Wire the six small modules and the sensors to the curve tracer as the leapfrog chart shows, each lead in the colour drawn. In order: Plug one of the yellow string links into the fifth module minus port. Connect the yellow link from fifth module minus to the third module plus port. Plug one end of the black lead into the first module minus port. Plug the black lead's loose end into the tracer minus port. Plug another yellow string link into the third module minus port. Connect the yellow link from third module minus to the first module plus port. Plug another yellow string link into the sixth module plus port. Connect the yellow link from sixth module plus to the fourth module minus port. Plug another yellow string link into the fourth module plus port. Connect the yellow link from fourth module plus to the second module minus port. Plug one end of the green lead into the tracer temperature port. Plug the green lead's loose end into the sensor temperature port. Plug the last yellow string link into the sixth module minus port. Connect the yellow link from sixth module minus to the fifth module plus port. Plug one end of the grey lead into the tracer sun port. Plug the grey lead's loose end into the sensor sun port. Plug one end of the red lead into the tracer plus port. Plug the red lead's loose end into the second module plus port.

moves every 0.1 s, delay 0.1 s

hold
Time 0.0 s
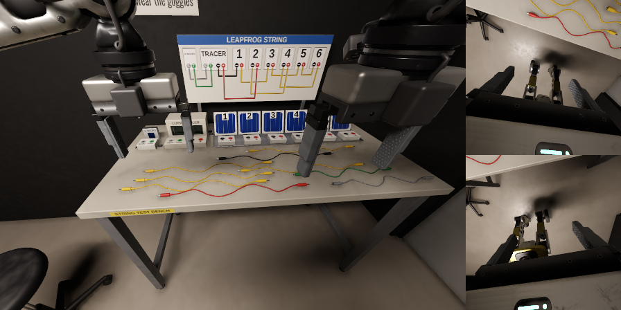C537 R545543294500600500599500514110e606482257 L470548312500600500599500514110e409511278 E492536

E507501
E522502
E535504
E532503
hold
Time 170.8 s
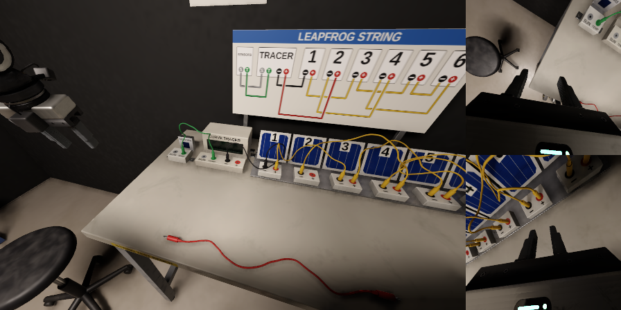C537 R660590306508586551580525445026e633542210 L408562336500597526600500500060e382521256 E500537

R478494470489518523500
R477494470489518523503
R477496470489518522500
R477499470489517522503
R477503470488517523500e496501490
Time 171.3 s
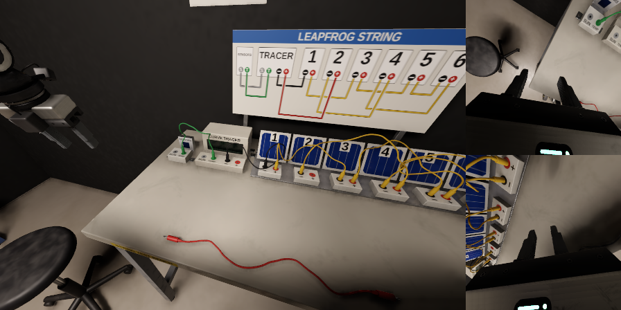C537 R648588290486593534543537418033e631541204 L408562336500597526600500500060e382521256 E500537

R477506471489518523503e495502488
R478508471489518522500e494503486 Le501496500
R478508471489517522504
R478508472489517522500
R478508472489518522503
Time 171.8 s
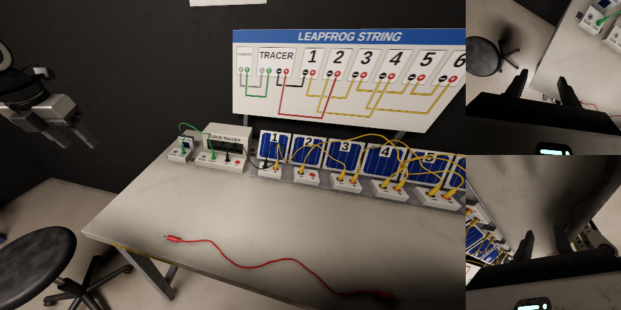C537 R636591274458587525499527404039e627542197 L408562336500597526600500500060e382520256 E500537

R479507473490517521500
R480508475490516520500
R484510480492513517500
R488512485494510512500e494505492
R494513491496505507500e496506495
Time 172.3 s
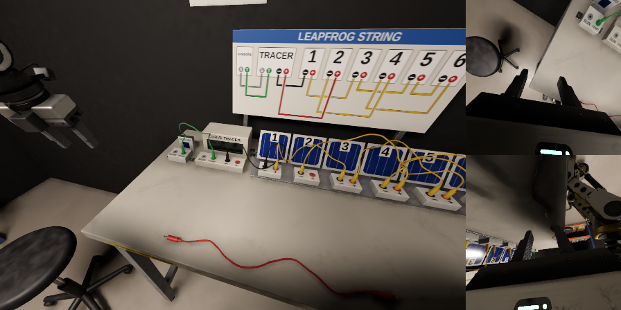C537 R626596262437573526466504406042e622542188 L408562336500597526600500500060e382520256 E500537

R497513496499502503500
R499510500
R500506500
R501503500
hold
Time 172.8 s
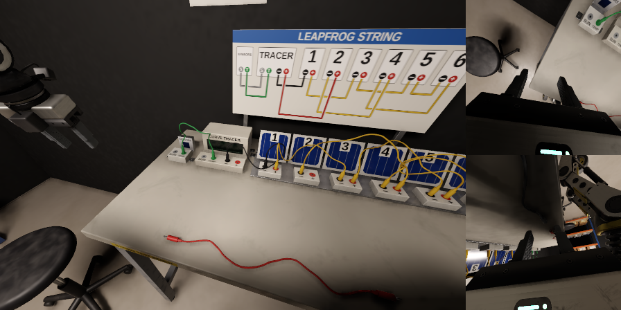C537 R625601260434570527462501407042e621544187 L408562336500597526600500500060e382520256 E500537

hold
hold
R494504502499498500495
R487510504499496500483
R481516507500494500500
R479518508500493500500
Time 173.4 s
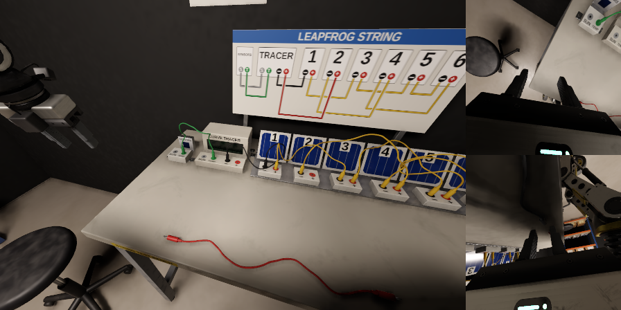C537 R622603261434571524465500406025e622544188 L408562336500597526600500500060e382520256 E500537

R483517507500495500500
R489514504
R494510501500499500500
R497506500
R499503500
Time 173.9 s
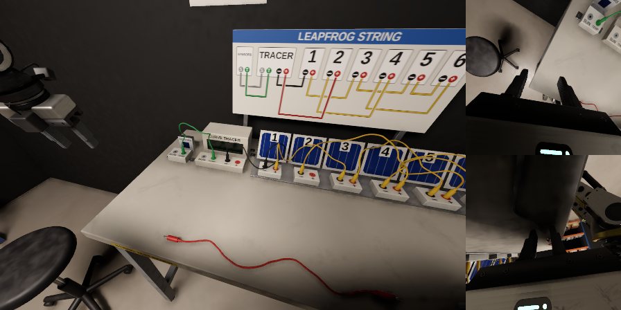C537 R615611264432571519472500404025e624545192 L408562336500597526600500500060e382520256 E500537

hold
R500501500500500500475
hold
hold
hold
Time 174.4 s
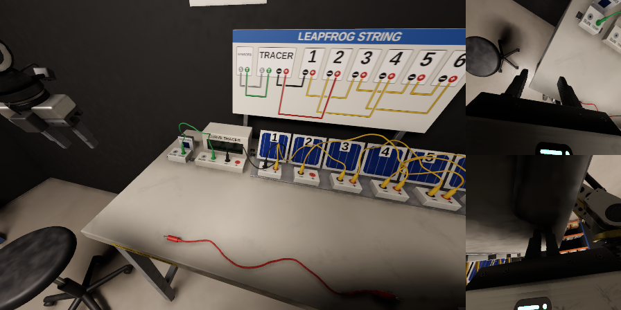C537 R614612264432571520473500404011e624545192 L408562336500597526600500500060e382520256 E500537

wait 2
R500497500
R499492501
R495485506501499498500e498500497
R489479513503496496500
R481476524506492494500
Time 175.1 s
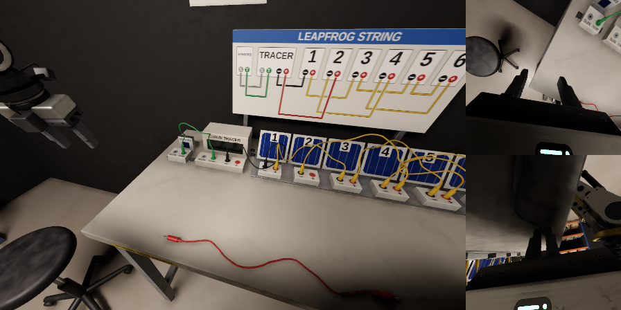C537 R614608265433571519473501404010e624545191 L408562336500597526600500500060e382520256 E500537

R473476535508489492500
R466477543510488489500e513498524
R463479546511487488500e515500532
R462480548512486488500e517496542
R461481547512485488500e516494550
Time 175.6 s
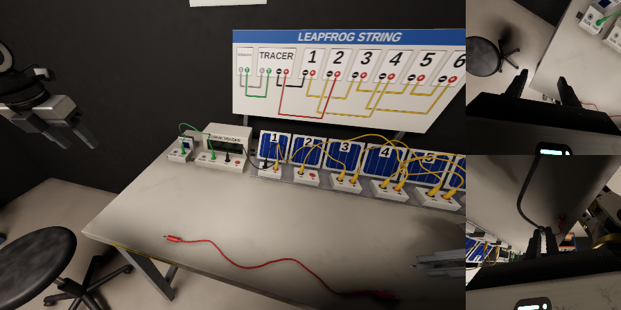C537 R599596284442579518494518402010e629544202 L408562336500597526600500500060e382520256 E500537

R456485542512486488500
R452488536512486488500
R446494529511486488500
R442498525511486488500
R439500522512487489500
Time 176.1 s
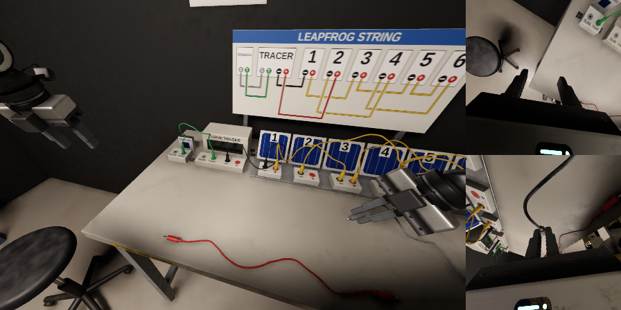C537 R574589305456587522527536411010e635539231 L408562336500597526600500500060e382520256 E500537

R438500521512487489500
R438500520511486488500e472484577
R439501521511486488500e462482575
R439501522511487488500e451483571
R439500522511487488500e443486564
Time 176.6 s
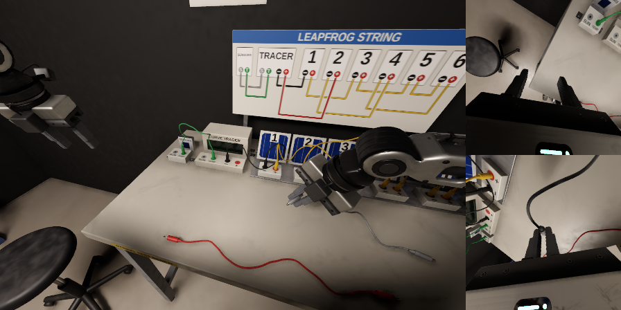C537 R541589316469590531557543430010e623531270 L408562336500597526600500500060e382520256 E500537

R439499522511486488500e437488555
R438500522511486488500e432491546
R438501522511487488500e429493537
R438500522511487488500e428493527
R439500522512486488500e429495518
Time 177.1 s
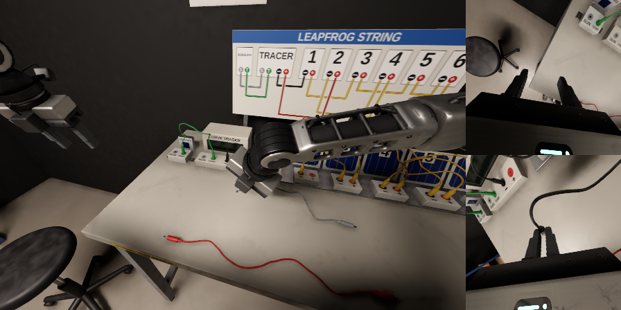C537 R507589327480589542581539456010e589525298 L408562336500597526600500500060e382520256 E500537

R440499524512486488500e431497510
R447500529511486488500e438500504
R456501535511486488500
R473502545512486488500
R489503555512485487500
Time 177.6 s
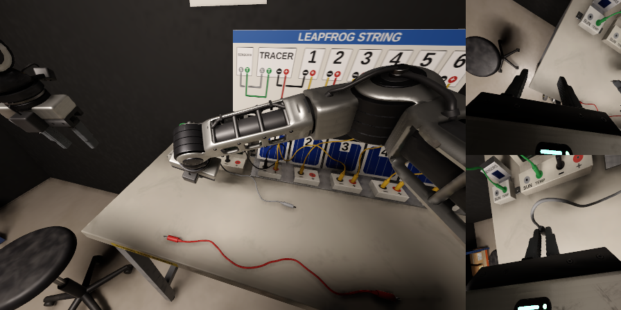C537 R477589341486582555596526486010e554524303 L408562336500597526600500500060e382520256 E500537

R501505563512485487500e484511499
R507507565511487488500e485514499
R507508560510489490500e484519499
R506510551507492493500e482522498
R504511537504496496500
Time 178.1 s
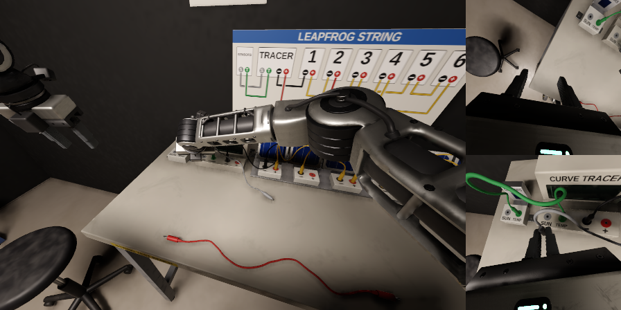C537 R474592371487573567599504514010e543531302 L408562336500597526600500500060e382520256 E500537

R503511523502498498500
R503510512
R503508505
R502506502
R501504501
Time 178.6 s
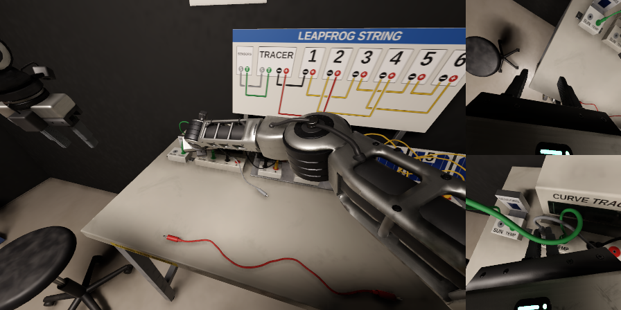C537 R475596382487571569598500518010e537539301 L408561336500597526600500500060e382520256 E500537

hold
hold
hold
R501501500
R501503500
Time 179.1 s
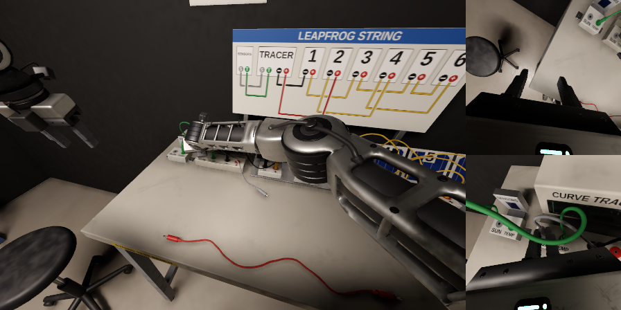C537 R475597382487571569598500518010e536540301 L408561336500597526600500500060e382520256 E500537

R501505500501500500500
R501507501
R501508500
R500508500
R502511499499501499500
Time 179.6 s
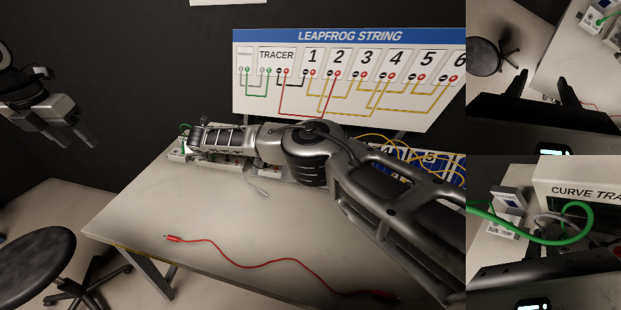C537 R475600383487570570598500518010e536542301 L408561336500597526600500500060e382520256 E500537

R502515499497501499500
R502518498496500499500
R503519498
R503515497498500499500
R502513498499501499500
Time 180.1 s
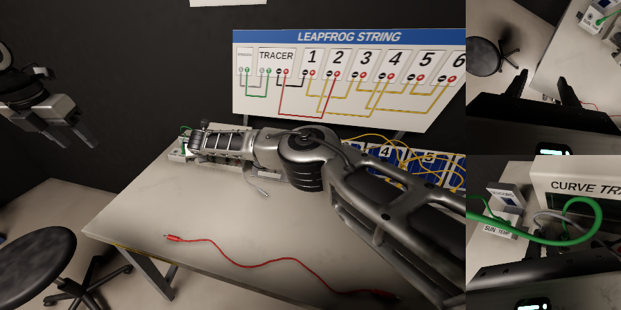C537 R475603383487570570598500518010e536544301 L408561336500596526600500500060e382520256 E500537

R501507499499501499500
R501501500
R501500500499500500500
R501499500
hold
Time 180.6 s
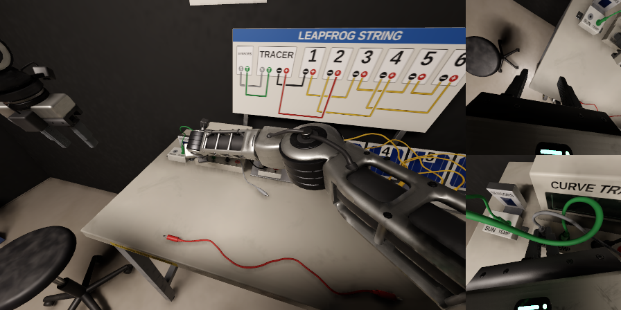C537 R475602382487569571598500518010e536543300 L408561336500597526600500500060e382520256 E500537

hold
R501500500500500500510
R501500500500500500516 L501500500
L506502499498498499500
R500499498499500499500 L513504497495496498500
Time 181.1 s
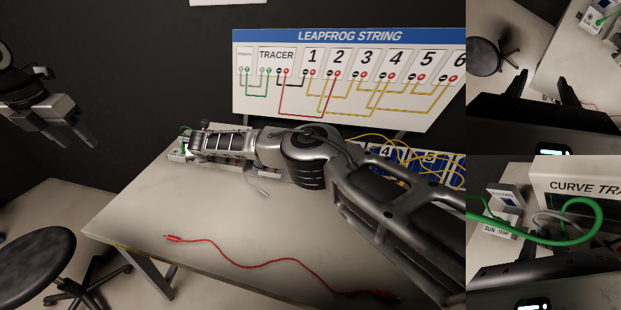C537 R475602383487569571598500518026e537543301 L408561336500597526600500501060e382520256 E500537

R501494493 L525507494491493496500
R503488487e512481505 L537510492487489493500
R509483479499501500500e523473506 L548513490485485491500
R515479471498501500500e530467506 L554515489483484491500
R525478464496501500500 L558516488482484490500
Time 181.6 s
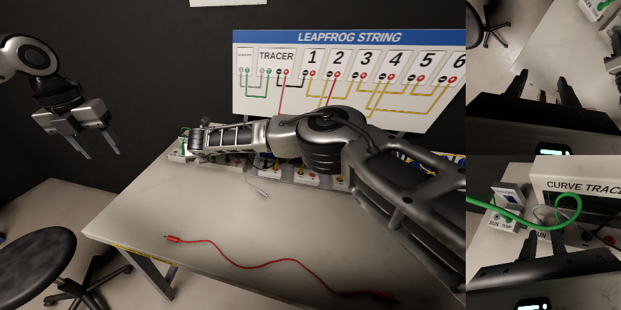C537 R478597375488570570598500517026e542537302 L426567332508599506597491521060e387517264 E500537

R534481460494502500500 L560515488481483490500
R541482460493503500500 L561514488482483490500e522499528
R545483461492503499504 L562514489482483490500e523501527
R550484466492503499500 L561514489482483490500e522506525
R554485473492502499504e551479486 L561514490482484490494e522510524
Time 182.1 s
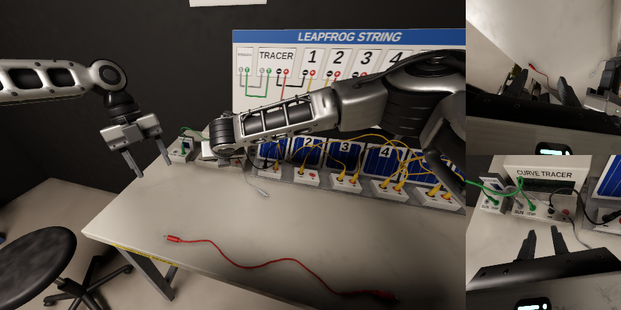C537 R498587355491577563599501514030e566520303 L459575326528593478583488554060e398516280 E500537

R558486482492502499500e553483482 L560513490482483490500e521513521
R560486488492503499505e553488478 L558512491483483490493e519515519
R562487490492503499500e552493474 L551511493484484490500e516517515
R563486491492502499504e551496470 L543508494486486491500e512520512
R563486491492502499500e548499467 L530505496490490494500e506519508
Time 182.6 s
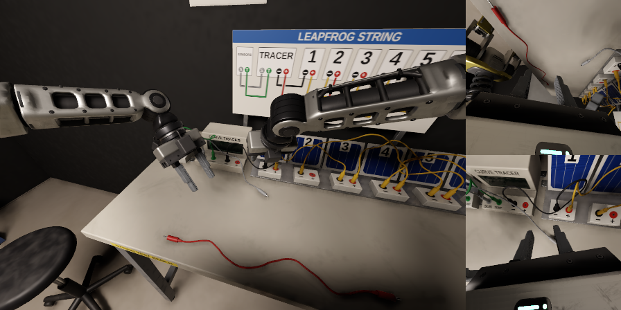C537 R530579346494585552600501509044e594512292 L489581321552576462562497578046e410523292 E500537

R562486491492502499504e544502466 L518503498495494496500e503514504
R562486491492503499500e539505465 L508502500498497498500
R563486491493503499504e535507464 L502501500499499499497
R564486491493502499500e531510464
R563486491492502499504e525510467
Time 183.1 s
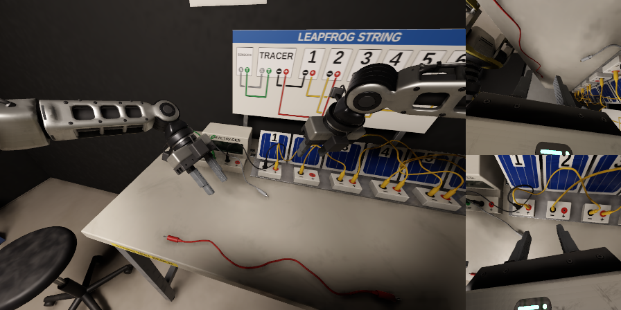C537 R566570341497592540600501505051e620515269 L496583320559570460555501583043e412529294 E500537

R563486492492503499500e520510471
R562485492493503499503e516509474
R556487492494502499500e512508479
R548489493494502499500e508506485
R535492496
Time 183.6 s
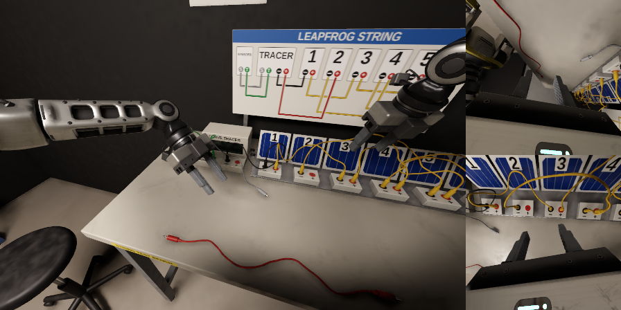C537 R594564337499596529600501501058e627519258 L496583320559570460555500583043e412529294 E500537

R522495498498501499500 L500500500
R510498499
R503499500499500500500
hold
R500500500
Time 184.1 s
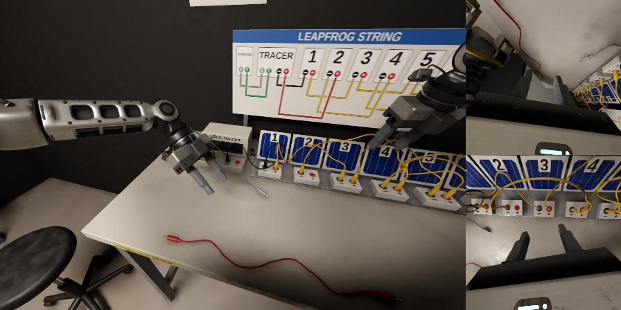C537 R603562336500597526600500500058e629520255 L496583320559570460555500583043e412529294 E500537

B500500499
B500500490
B500500473
R501500499 L501500500 B500500455
R502501499 B500500444
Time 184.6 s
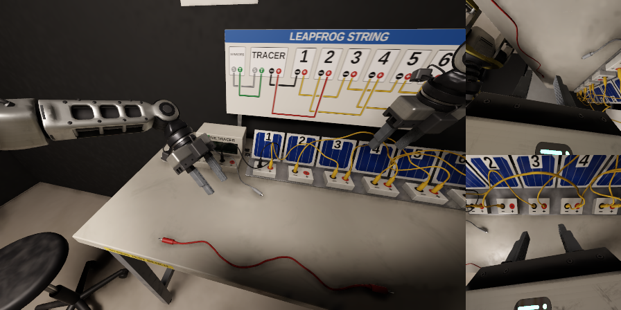C537 R603562336500597526600500500058e628520257 L496583320559570460555500583043e411529292 E500537

B500500439
R500500500 B500500443
L500500500 B500500453
B500500469
hold
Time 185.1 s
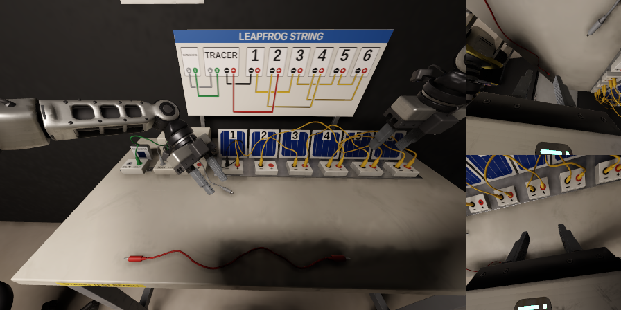C537 R603562336500597526600500500058e628520256 L496583320559571460555501583043e411529293 E500537

R498500501 L498500500
hold
hold
hold
L500503504
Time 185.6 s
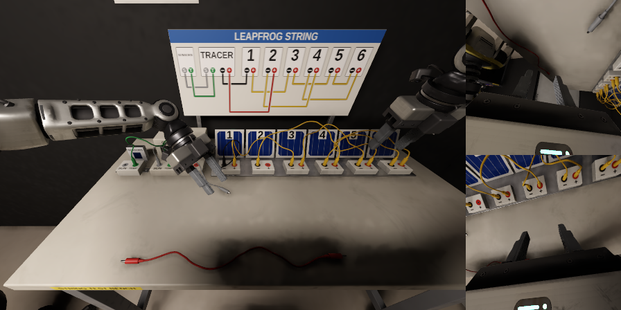C537 R603562336500597526600500500058e629520255 L496583320559570460555500583043e412529294 E500537

L500506510500500500495
L501512519e512514508
L502517527500500500489e518520511
L502522534
L501523537501500500496
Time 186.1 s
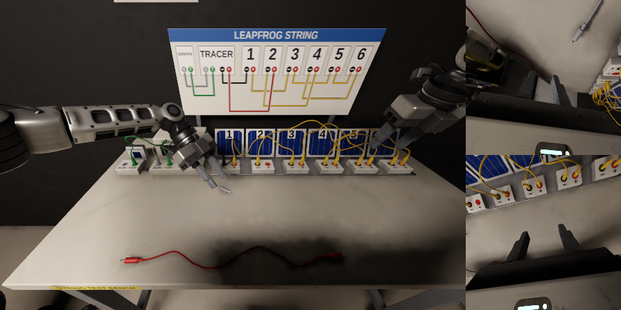C537 R603561336500597526600500500058e629520255 L496589332559570460555501583032e420536298 E500537

L501523532
L501521525e527521508
L501517516
L500513508
L500508504
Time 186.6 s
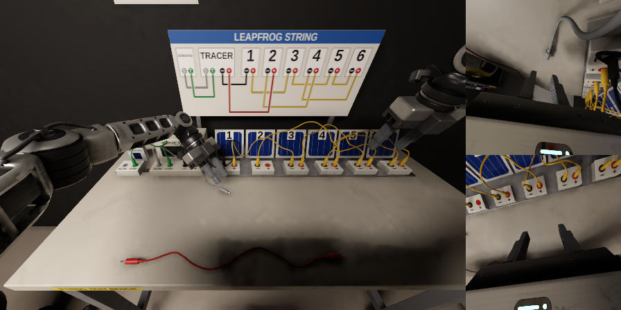C537 R603562336500597526600500500058e629520255 L497600343559570460556500583028e431545302 E500537

L500504502
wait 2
L500500500
hold
L500501500500500500497
L501508499500498500500
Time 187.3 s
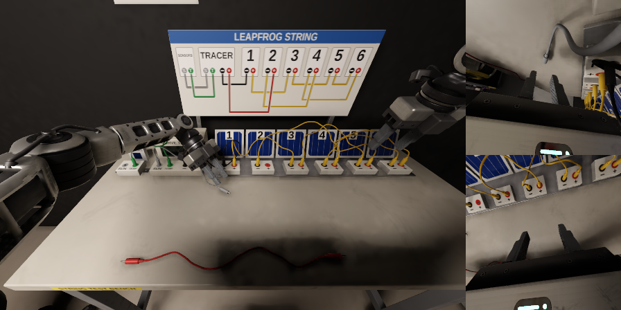C537 R603562336500597526600500500058e629520255 L497601344559571461555500583028e432546302 E500537

L502515498500496500500
L502520497500496500500
L503520497500497500500
L504515497500498500500
L504509498
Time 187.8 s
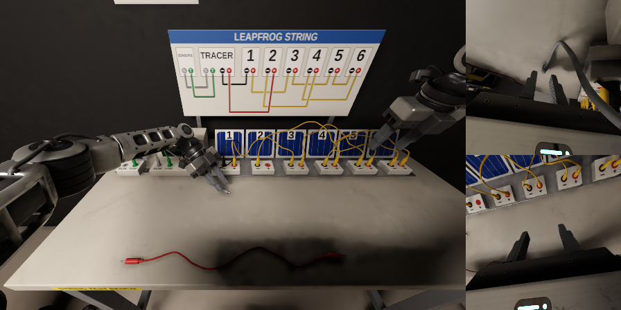C537 R603562336500597526600500500058e629520255 L498609342561571464551500586025e431550301 E500537

hold
hold
hold
L500500500500500500485
hold
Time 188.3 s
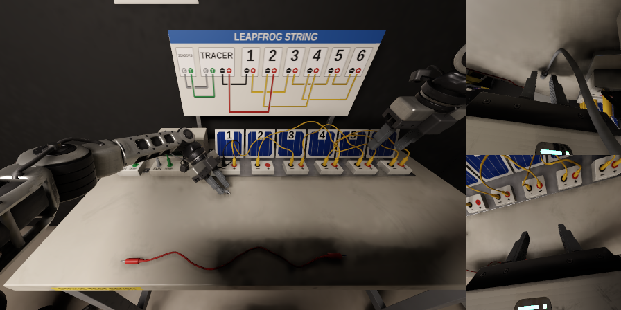C537 R603562336500597526600500500058e629520255 L499611342561571464550500586020e431552301 E500537

L500500500
hold
L500502500
L500504500
L500505500
L500503500
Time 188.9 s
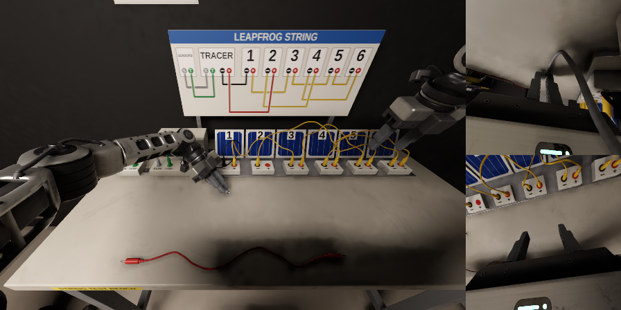C537 R603562336500597526600500500058e629520255 L499612342561571464550500586012e431552301 E500537

L500502500
L500502500500500501494
L500502500500500500494
L500502500500500500494
hold
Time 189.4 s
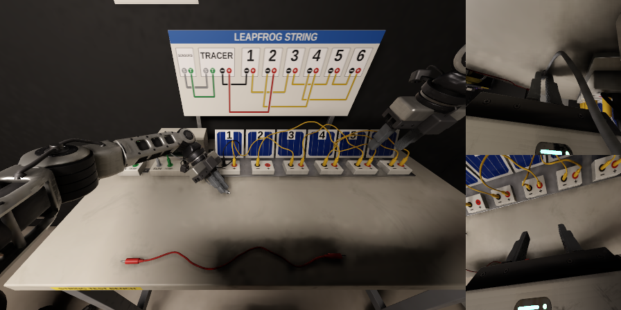C537 R603562336500597526600500500058e629520255 L499612342561570464550500586010e432552301 E500537

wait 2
L500498500
L499493500501500501500
L495483500503501502500
L488476499506503503500
L477471500511506506500e476469496
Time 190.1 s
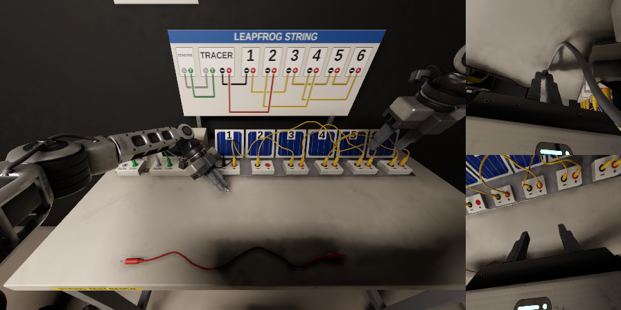C537 R603562336500597526600500500058e629520255 L497607342559573466551498586010e429550301 E500537

L467469500515509509500
L458469500519512511500
L452472500521513513500
L447480502522513513500
L443488503522513513500e466477475
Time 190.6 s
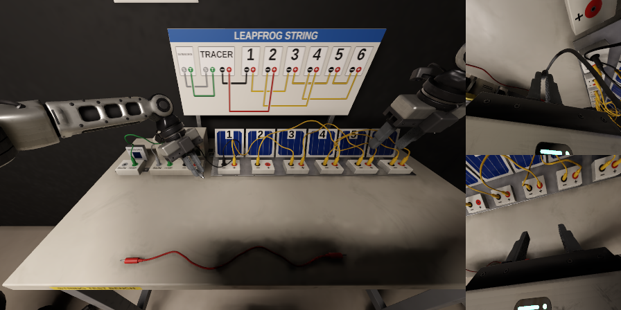C537 R603561336500597526600500500058e629520255 L476591342539591484568483571010e414532295 E500537

L440495504522513513500
L438498504522513513500
L436501505522512514500
L437500506522512513500e467501462
L438500506522513513500e470502460
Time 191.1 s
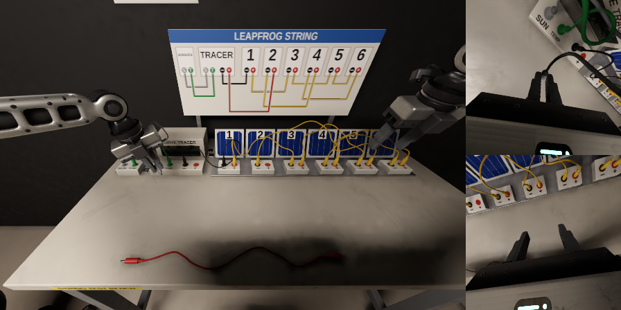C537 R603562336500597526600500500058e629520255 L443589344516597518587478544010e394526279 E500537

L440499509522513513500
L443501515522512513500
L447503522522512513500
L453505529522512513500
L459506533520511512500
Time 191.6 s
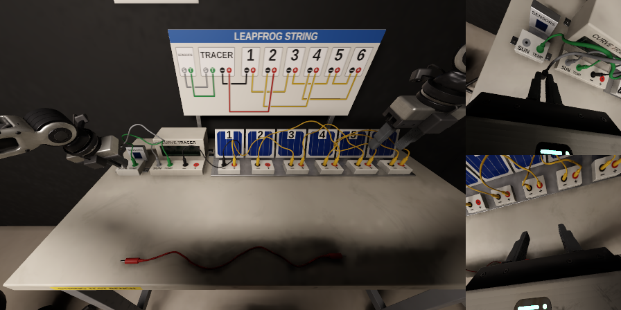C537 R603562336500597526600500500058e629520255 L413590353502584554598489514010e382531260 E500537

L469508533516509509500
L479510531511506506500
L489511525506503504500e507502516
L497511517e507498514
L500509508
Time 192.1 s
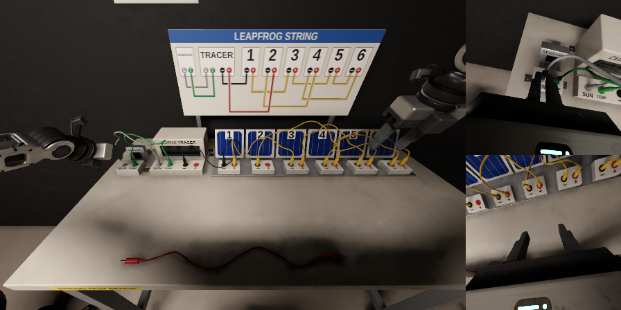C537 R603562336500597526600500500058e629520255 L400595368500571570600501500010e383534263 E500537

L500507503
L501505501
L501503500
hold
hold
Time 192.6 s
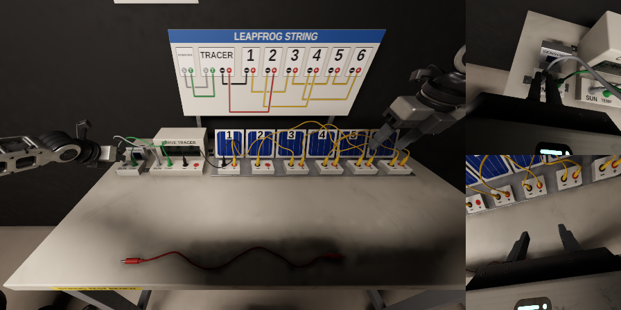C537 R603562336500597526600500500058e629520255 L400598369500571570600500500010e383535264 E500537

hold
L500502500501500500500
L500503500
L500505500501500500500
L500506500
L500507500
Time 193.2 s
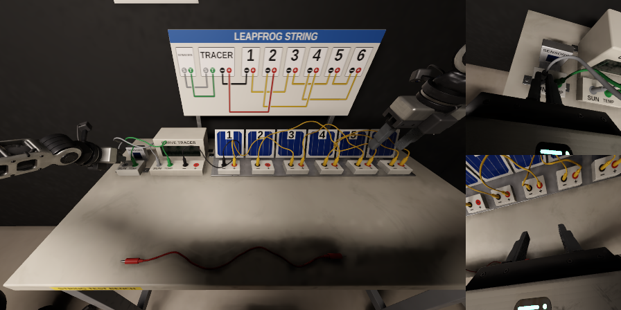C537 R603562336500597526600500500058e629520255 L400599369500570571600500500010e383535264 E500537

L500508499
L499511499497500500500
L499515499494500499500
L498519499493500500500
L499522498493500500500
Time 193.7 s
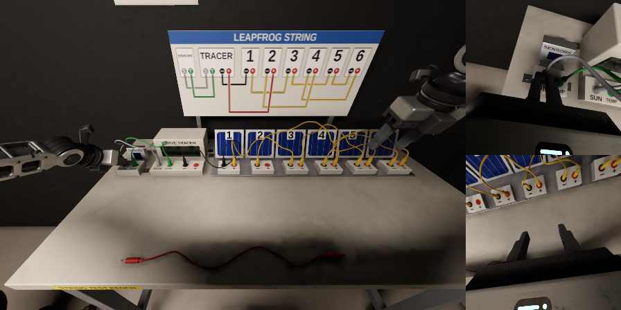C537 R602562336500597526600500500058e629520256 L400602370500572569600500500011e384536267 E500537

L499520497496499500500
L499519496499499500500
L499518496500500500500
L499515497500500500500
L500509498499500500500
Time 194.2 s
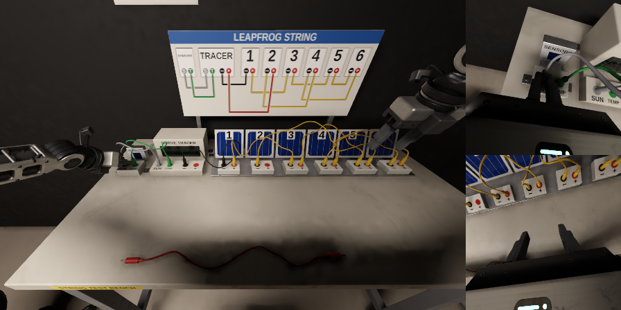C537 R602562336500597526600500500058e629520256 L400602370500568573600500500010e383537266 E500537

L501503500498500500500
L501502500498500500500
hold
hold
hold
L500506499495500500500
